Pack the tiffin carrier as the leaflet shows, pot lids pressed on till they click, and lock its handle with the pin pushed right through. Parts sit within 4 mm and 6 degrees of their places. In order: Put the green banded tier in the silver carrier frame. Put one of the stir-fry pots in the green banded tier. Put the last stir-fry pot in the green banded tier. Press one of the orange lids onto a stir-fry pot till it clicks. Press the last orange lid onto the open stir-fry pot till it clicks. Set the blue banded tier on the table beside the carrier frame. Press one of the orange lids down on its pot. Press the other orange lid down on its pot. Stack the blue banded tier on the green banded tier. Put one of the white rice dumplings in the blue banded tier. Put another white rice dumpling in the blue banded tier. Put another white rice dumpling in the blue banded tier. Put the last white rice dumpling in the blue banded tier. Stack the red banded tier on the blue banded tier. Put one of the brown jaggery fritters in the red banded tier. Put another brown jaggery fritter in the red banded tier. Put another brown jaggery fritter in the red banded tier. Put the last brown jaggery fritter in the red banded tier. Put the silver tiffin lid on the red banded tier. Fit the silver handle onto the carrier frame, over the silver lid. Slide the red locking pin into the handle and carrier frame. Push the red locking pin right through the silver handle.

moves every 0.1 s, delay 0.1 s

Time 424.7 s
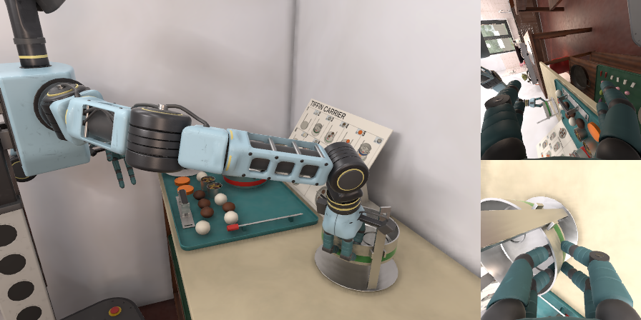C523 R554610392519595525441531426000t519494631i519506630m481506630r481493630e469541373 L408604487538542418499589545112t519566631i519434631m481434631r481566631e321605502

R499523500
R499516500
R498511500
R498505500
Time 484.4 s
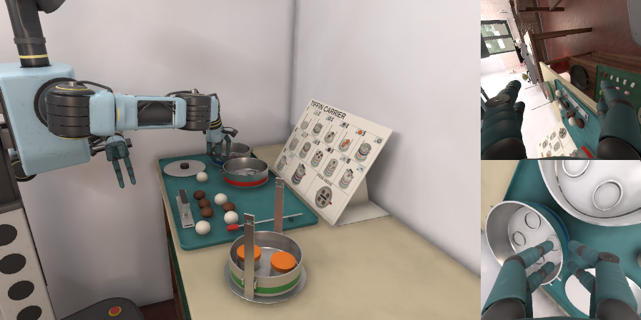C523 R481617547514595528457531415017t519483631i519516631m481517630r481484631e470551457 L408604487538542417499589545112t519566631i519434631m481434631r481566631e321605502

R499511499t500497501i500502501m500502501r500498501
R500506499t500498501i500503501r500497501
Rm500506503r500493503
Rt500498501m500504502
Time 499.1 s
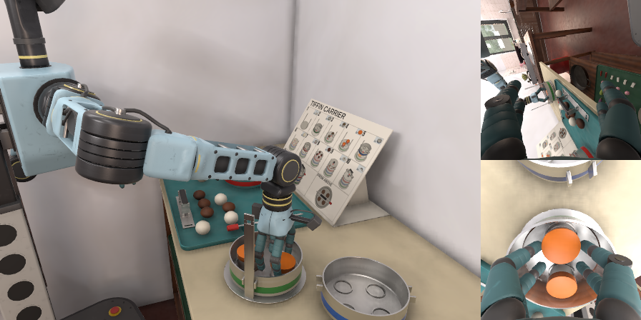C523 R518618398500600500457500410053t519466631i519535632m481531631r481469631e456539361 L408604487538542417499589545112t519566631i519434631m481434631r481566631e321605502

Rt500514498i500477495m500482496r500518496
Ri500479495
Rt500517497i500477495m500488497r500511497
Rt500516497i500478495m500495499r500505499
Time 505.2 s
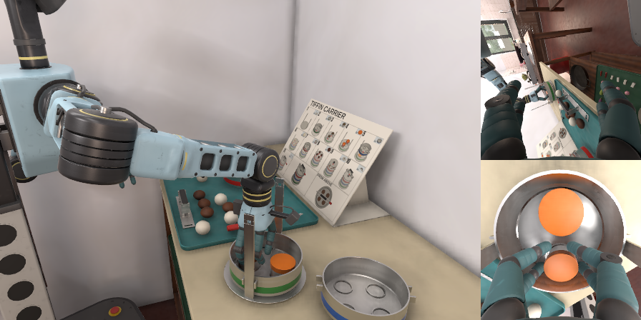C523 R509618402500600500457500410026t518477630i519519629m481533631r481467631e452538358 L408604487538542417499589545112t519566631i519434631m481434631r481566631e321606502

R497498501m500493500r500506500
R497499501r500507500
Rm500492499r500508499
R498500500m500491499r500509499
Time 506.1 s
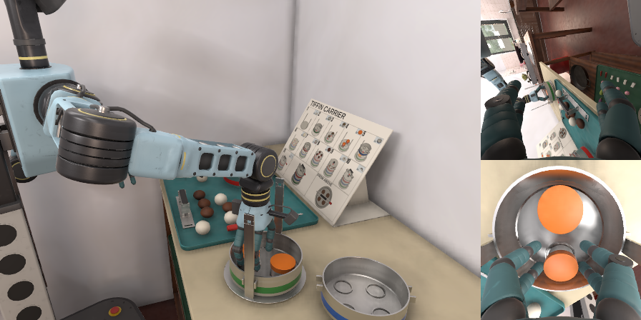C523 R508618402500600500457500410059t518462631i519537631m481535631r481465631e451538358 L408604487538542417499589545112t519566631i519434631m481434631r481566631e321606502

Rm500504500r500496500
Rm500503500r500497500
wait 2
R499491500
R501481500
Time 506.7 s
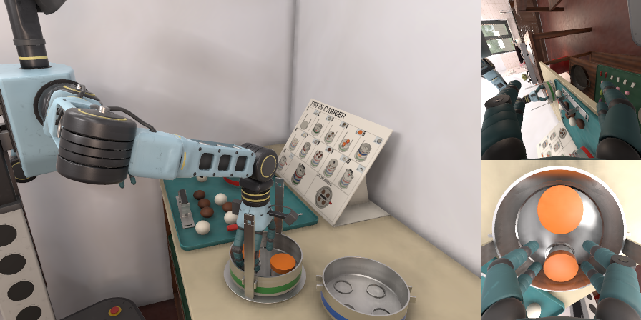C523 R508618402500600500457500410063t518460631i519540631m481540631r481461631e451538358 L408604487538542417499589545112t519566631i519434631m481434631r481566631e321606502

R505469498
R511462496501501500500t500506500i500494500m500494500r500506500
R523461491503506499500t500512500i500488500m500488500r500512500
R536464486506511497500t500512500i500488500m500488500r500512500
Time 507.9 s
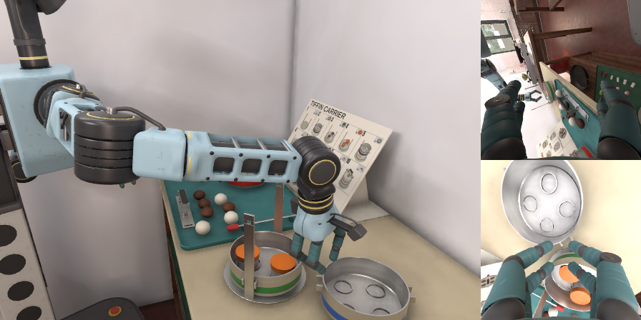C523 R539605380517597517427524436019t518482630i519517630m481517630r481483630e455539360 L408604487538542418499589545112t519566631i519434631m481434631r481566631e321606502

R512511464503510494500t500498500i500502501m500502501r500498501
R508508472501506496500t500499501m500502501r500498501
R504505483t500498501i500503501
hold
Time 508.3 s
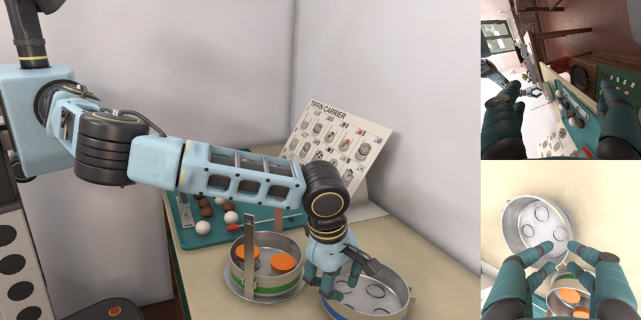C523 R544609368525595519422531446020t518481631i519518630m481518631r481482631e455539361 L408604487538542418499589545112t519566631i519434631m481434631r481566631e321606502

hold
hold
hold
R499507500
R499515499500501500500
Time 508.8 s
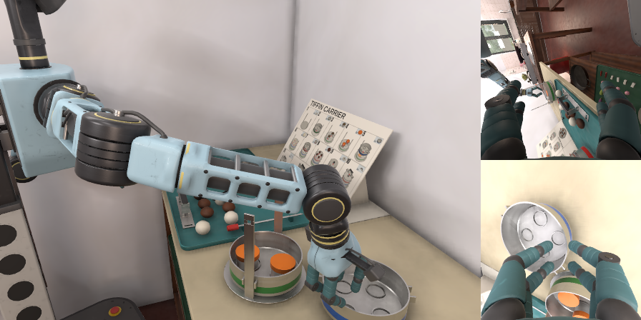C523 R544609367525595518422531446022t518481631i519519631m481519631r481481631e455540361 L408604487538542417499589545112t519566631i519434631m481434631r481566631e321606502

R499522499
R499525500t500501500m500499500r500501500
R499524501t500507498i500490497m500489497r500511497
R498521500t500503500i500497500m500497500r500503500
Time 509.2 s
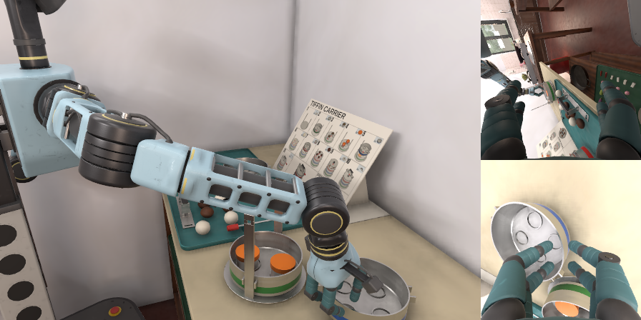C523 R544616366525595518421531447022t518481631i519519631m481519631r481481631e457541362 L408604487538542418499589545112t519566631i519434631m481434631r481566631e321606502

R499515500t500509497i500486495m500485495r500515495
R499510500t500499501i500502501m500503501r500497501
R499505500
Rr500493502
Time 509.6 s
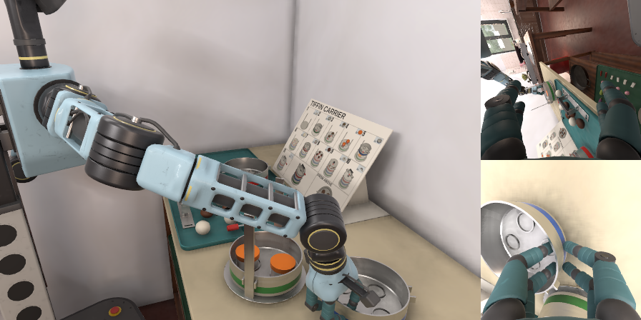C523 R544622366525595518421531447006t518488629i519510629m481509629r481491629e459542363 L408604487538542418499589545112t519566631i519434631m481434631r481566631e321606502

hold
Rt500505500i500497501m500496501r500504501
Rt500505500r500504500
Rt500505500i500496500m500495500r500505500
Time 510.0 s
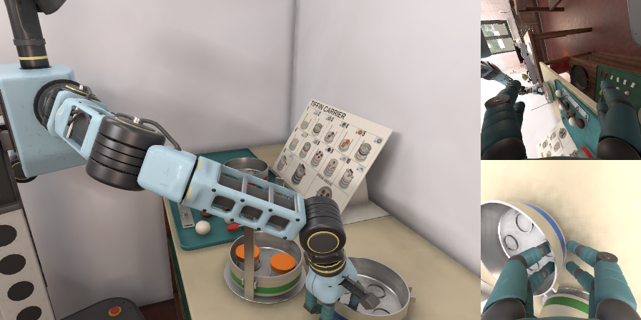C523 R544623366525595518421531447014t518485631i519515631m481515631r481485631e459542363 L408604487538542417499589545112t519566631i519434631m481434631r481566631e321606502

Rt500505500i500495500m500494500r500506500
Rt500505500i500495500m500494500
Rt500505500i500495500m500494500r500505500
Rt500500499i500495500m500499500r500505500
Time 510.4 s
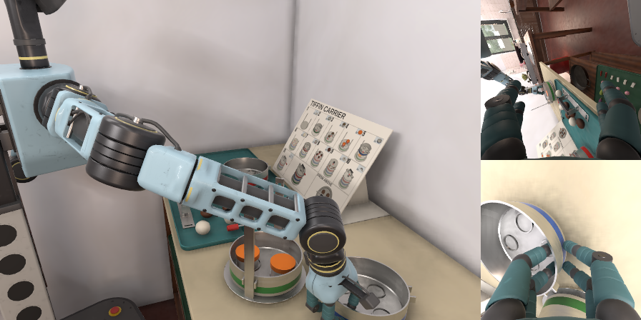C523 R544622366525595518421531447003t518491631i519510631m481509632r481491631e459542363 L408604487538542417499589545112t519566631i519434631m481434631r481566631e321606502

Rt500507497i500492496m500490495r500509496
Rt500518490i500476486m500474484r500525485
Rt500527483i500464473m500462471r500537471
Rt500528481i500462469m500460467r500539467
Rt500525483i500465473m500463471r500536471
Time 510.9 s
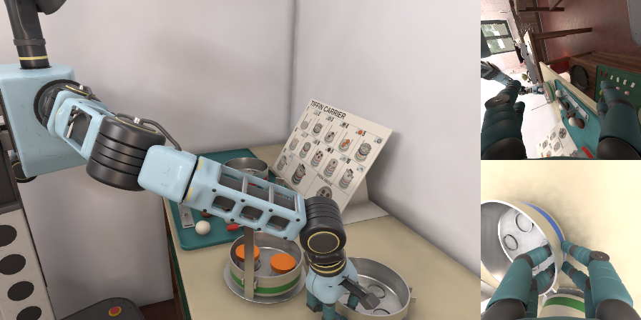C523 R544623366525595518421531447000t518493631i519506630m481507631r481493631e459542363 L408604487538542417499589545112t519566631i519434631m481434631r481566631e321606502

Rt501520488i500472481m500471480r500530479
Rt501520489i500473482m500471481
hold
hold
R499497501
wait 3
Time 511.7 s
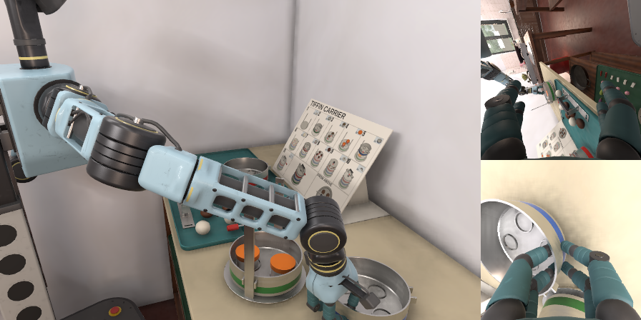C523 R544622366525595518421531447000t518493631i519506630m481506631r481493631e459542363 L408604487538542417499589545112t519566631i519434631m481434631r481566631e321606502

R498489500
R498479500
R497465500
R497454501500498499500
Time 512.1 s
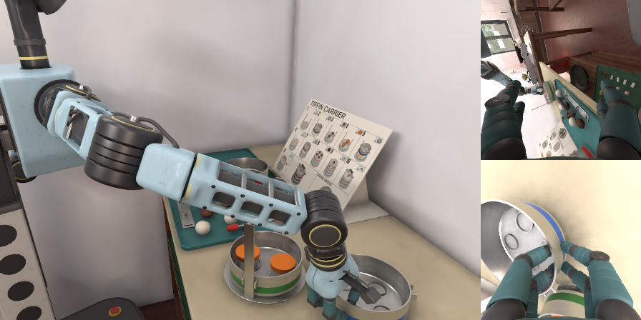C523 R544620367525595518421531447000t518493631i519506630m481506631r481493631e458542363 L408604487538542417499589545112t519566631i519434631m481434631r481566631e321606502

R495446502500490499500t500522486i500469478m500468477r500533474
R494442503500480499500t500525484i500466474m500465473r500536470
R492441504501470500500t500527482i500463470m500462469r500539466
R491443505501463500500
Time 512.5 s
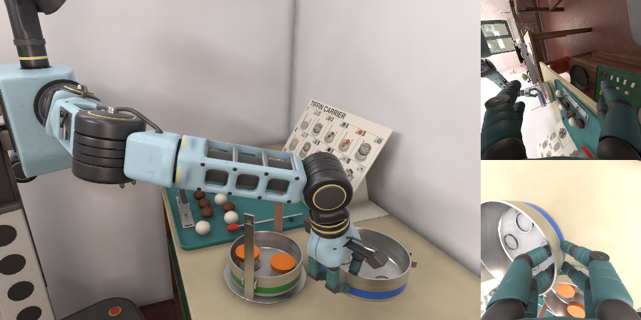C523 R543602367523595520429531437000t518494630i519506630m481506631r481494631e454538360 L408604487538542417499589545112t519566631i519434631m481434631r481566631e321606502

R489445507501460500500
R487447508501458500500
R483448510501458500500
R480450513501458500500
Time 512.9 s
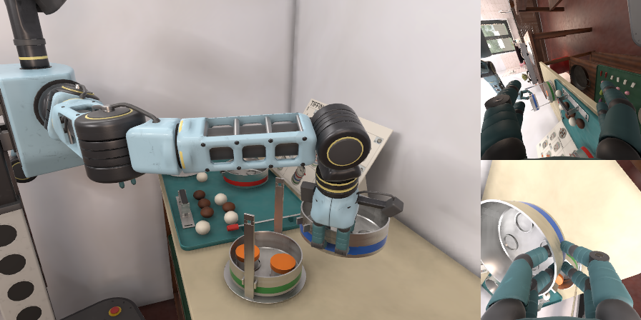C523 R540585369512595528463531412000t518494630i519506630m481506631r481494631e456538361 L408604487538542417499589545112t519566631i519434631m481434631r481566631e321606502

R474456516501458500500
R469462520501458501500
R465474522501461501500
R463484523501465501500
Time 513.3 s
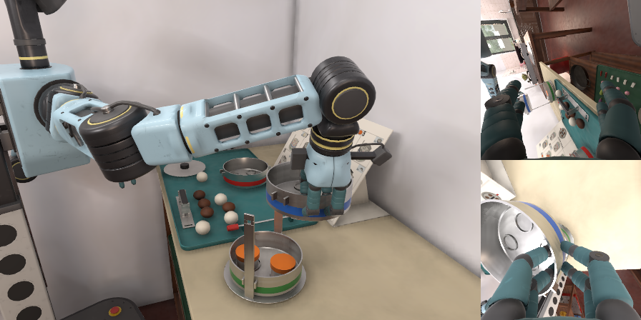C523 R531571374498595531506531405000t518494630i519506630m481506630r481494631e458538363 L408604487538542417499589545112t519566631i519434631m481434631r481566631e321606502

R467493520502475501500e485499489
R472498516502484501500e486500490
R482499511
R490500506
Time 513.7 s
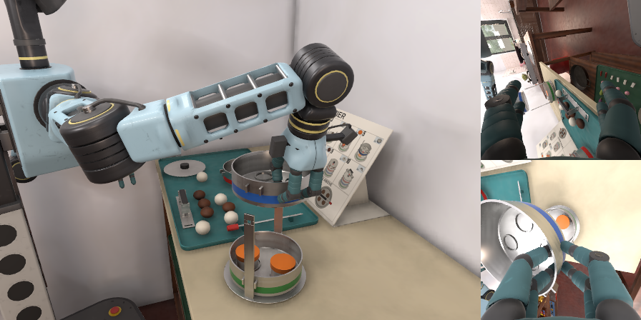C523 R521569380490595529531531410000t518494630i519506630m481506630r481494631e454537360 L408604487538542417499589545112t519566631i519434631m481434631r481566631e321606502

hold
hold
hold
hold
hold
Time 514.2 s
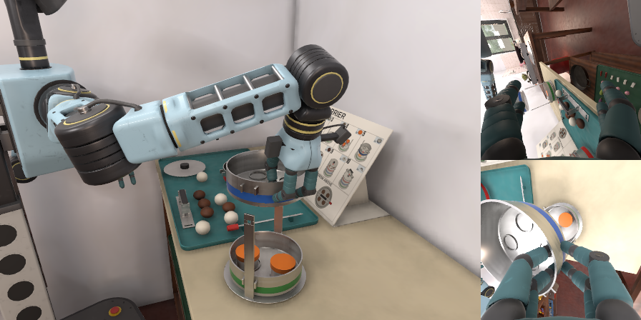C523 R520569381489595530532532411000t518494630i519506630m481506630r481494631e452537359 L408604487538542417499589545112t519566631i519434631m481434631r481566631e322606502

hold
hold
R498499500
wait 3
R499502501i500464471m500462470r500539465
R499506501
R499512501500500501500
R499516501
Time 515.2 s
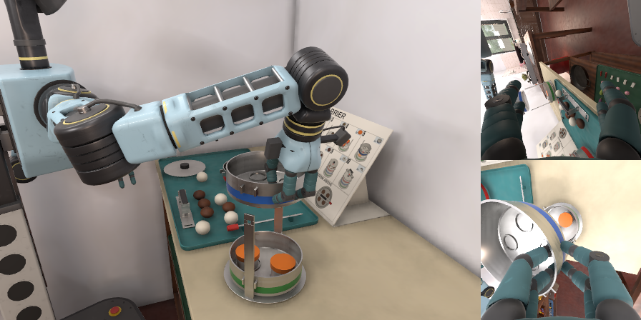C523 R520570381489595530532532411000t518494630i519506630m481506631r481494631e452537359 L408604487538542417499589545112t519566631i519434631m481434631r481566631e322606502

R499518501
R498519501
R498520500
R498521500
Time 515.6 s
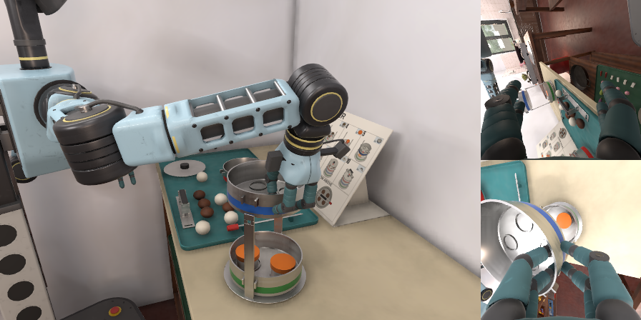C523 R520576382488595529532532411000t518494630i519506630m481506631r481494631e452537358 L408604487538542417499589545112t519566631i519434631m481434631r481566631e322606502

R498524500
R498528500
R499534500
R499538500
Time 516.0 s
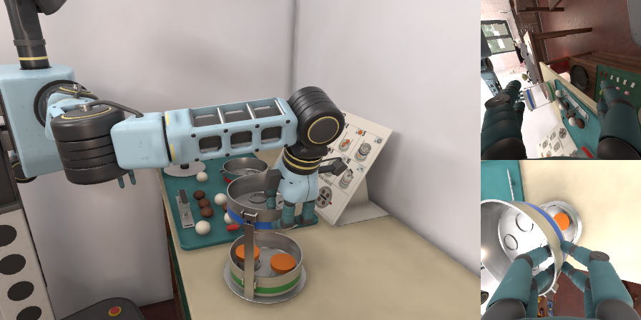C523 R520584382488595529532532411000t518494630i519506630m481506631r481494631e451537358 L408604487538542417499589545112t519566631i519434631m481434631r481566631e322606502

R499539500
R498538500
R498534500
R498530500
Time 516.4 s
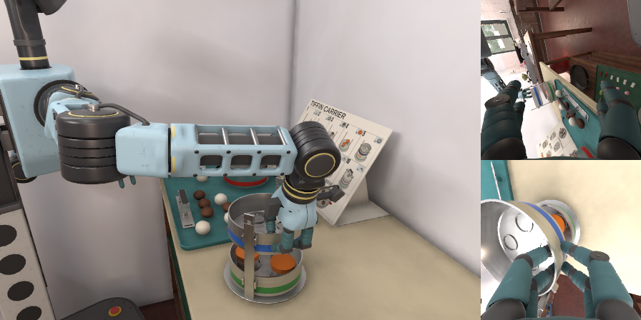C523 R520597382488595530532532411000t518494630i519506630m481506631r481494631e451537358 L408604487538542418499589545112t519566631i519434631m481434631r481566631e322606502

R498524500
R498519500t501526482i499464471m499463470r499540464
R498514500
R499509500
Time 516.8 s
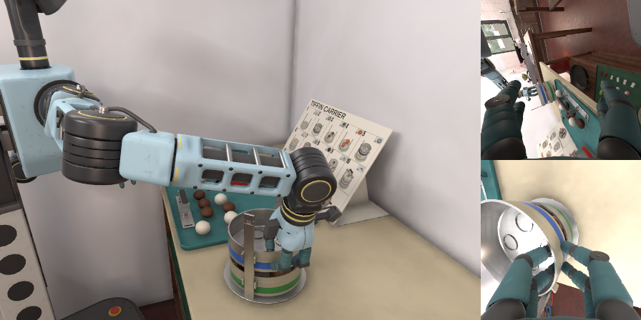C523 R520607382488595530532532411000t518494630i519506630m481506631r481494631e452538358 L408604487538542418499589545112t519566631i519434631m481434631r481566631e321606502

R499505500
hold
hold
R499500501t501521488i499471480m499470480r499533475
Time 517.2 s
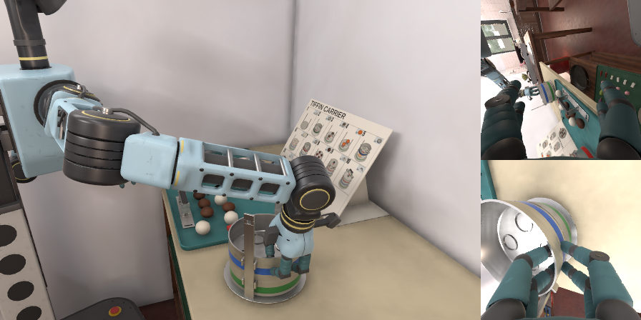C523 R520609381488595530532532411000t518494630i519506630m481506631r481494631e452538359 L408604487538542417499589545112t519566631i519434631m481434631r481566631e322606502

Rt500507497i500489495m500489495r500513494
Rt500499500i500501500m500501500r500499500
Rt500497500i500503500m500503500r500497500
Rt500495500i500505500m500505500r500495500
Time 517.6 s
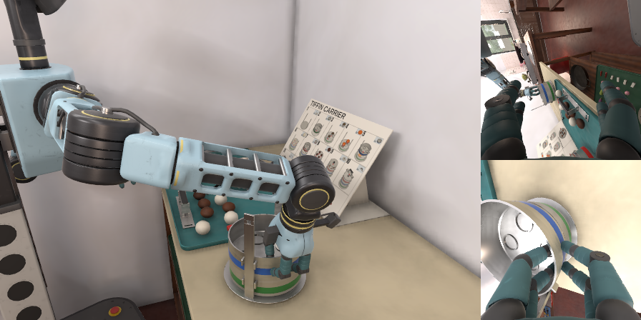C523 R520609382488595530532532411000t518492631i519507630m481507631r481492631e452538359 L408604487538542417499589545112t519566631i519434631m481434631r481566631e322606502

Rt500493500i500508500m500508500r500493499
Ri500508500m500508500
Rt500497500i500504501m500504500
R499497500r500499500
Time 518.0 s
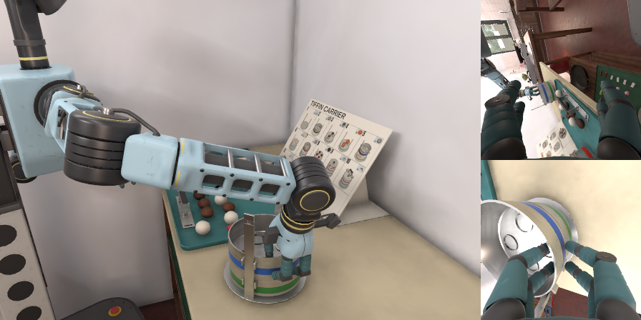C523 R520610382488595530532532411014t518485631i519515630m481515631r481486631e453538359 L408604487538542417499589545112t519566631i519434631m481434631r481566631e322606502

R499490500
R499480500
R499467500
R498455500t500494500i500506500m500506500r500493500e494498496
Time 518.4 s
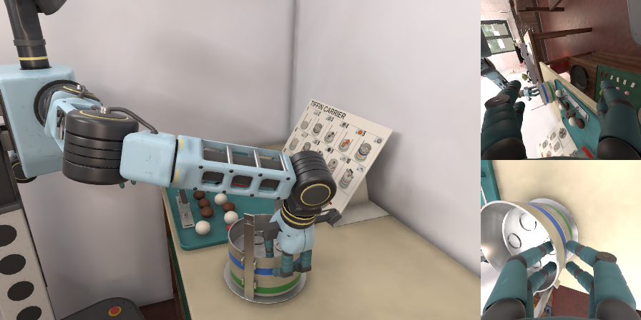C523 R520606382488595530532532411014t518485631i519515631m481515631r481485631e452538359 L408604487538542417499589545112t519566631i519434631m481434631r481566631e322606502

R498444501500501500500t500491500i500509500m500509500r500491500e493500496
R496437503499502500500e494499497
R492434508498507501500
R486436516495512502500
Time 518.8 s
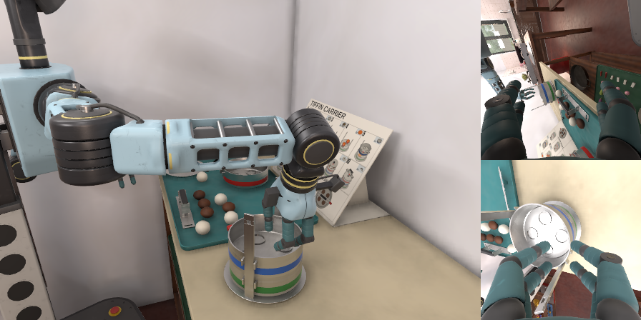C523 R520588382489595529531531410030t518477631i519523631m481523631r481477631e450537357 L408604487538542417499589545112t519566631i519434631m481434631r481566631e321606502

R476454529494518504500
R467476542492522505500
R461501549492525506500
R459518552492526506500
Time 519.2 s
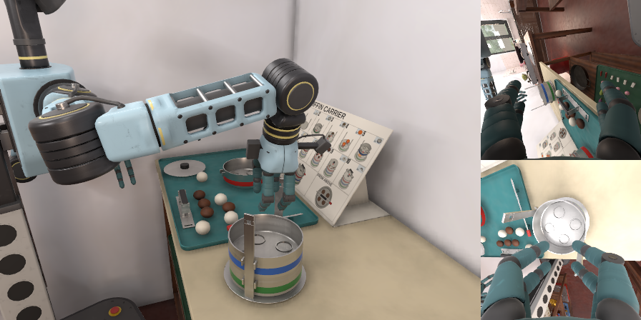C523 R512575391491597524511525404032t518476631i519524631m481524631r481476631e446535355 L408604487538542417499589545112t519566631i519434631m481434631r481566631e321606502

R459530551493526507500
R460536549494526508500e495498498
R461540548495526508500e502501501
R462542547495526508500e507502503
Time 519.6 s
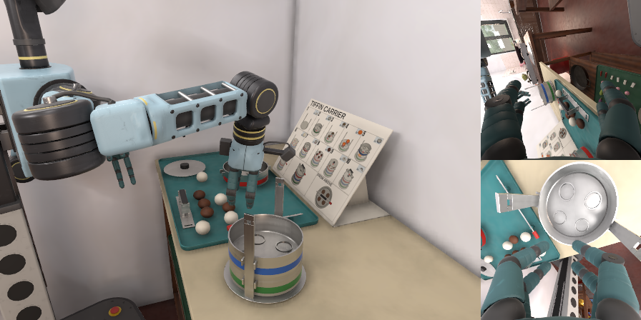C523 R500584407491598518481516403032t518476631i519524631m481524631r481476631e442533354 L408604487538542417499589545112t519566631i519434631m481434631r481566631e321606502

R463542547496525509500e514505506
R463542547496525509500
R463541546497524509500
R464540544497523509500
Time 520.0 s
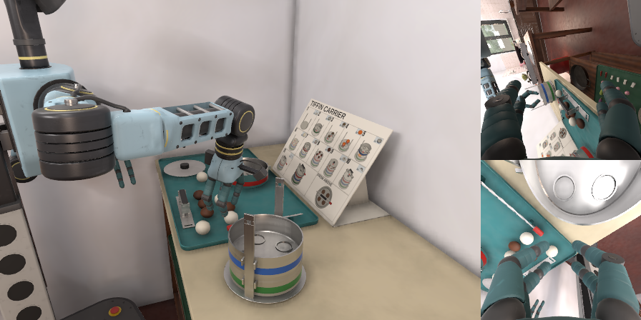C523 R490596420487598516457509410032t518476631i519524631m481524631r481476631e446535355 L408604487538542418499589545112t519566631i519434631m481434631r481566631e322606502

R467536540498520508500
R471531535499515506500
R477525528500510504500
R483518520
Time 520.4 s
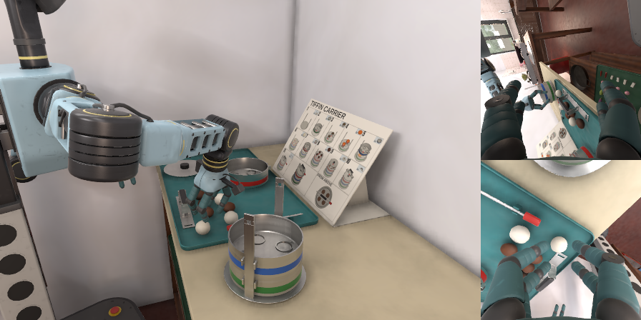C523 R478610435481597516436500424032t518476631i519524631m481524631r481476631e453538359 L408604487538542418499589545112t519566631i519434631m481434631r481566631e321606502

R489511512
hold
hold
R498500501
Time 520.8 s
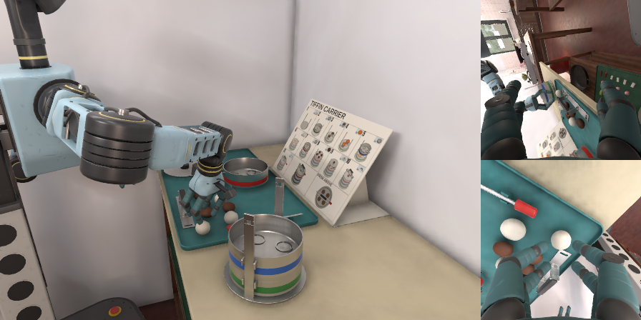C523 R475613439481597517433500426032t518476631i519524631m481524631r481476631e457540362 L408604487538542417499589545112t519566631i519434631m481434631r481566631e321606502

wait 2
R499508499
R500518499
R500524499
R500525499
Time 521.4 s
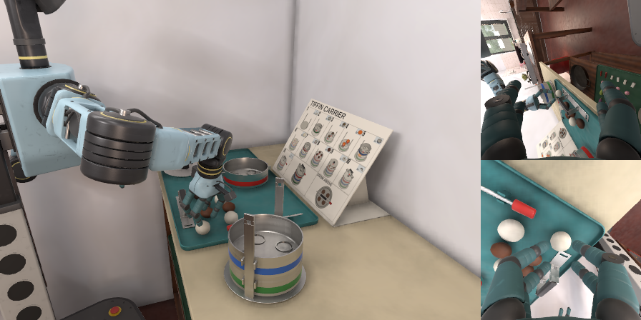C523 R475616439481597517433500426032t518476631i519524631m481524631r481476631e457540362 L408604487538542417499589545112t519566631i519434631m481434631r481566631e321606502

R499520500
R499515500
R498508500
hold
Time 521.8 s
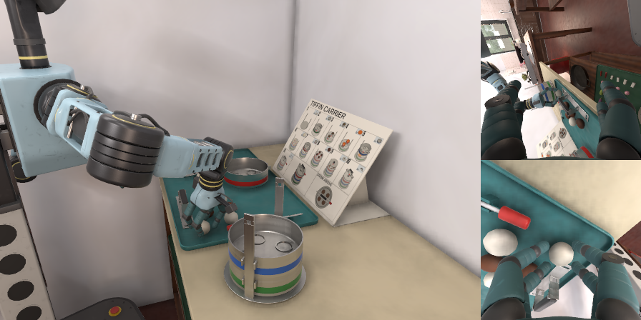C523 R475623439480597517433500425032t518476631i519524631m481524631r481476631e459542363 L408604487538542418499589545112t519566631i519434631m481434631r481566631e321606502

hold
Rt500505500i500494500m500494500r500506500
Rt500511500i500487500m500488500r500512500
Rt500511500
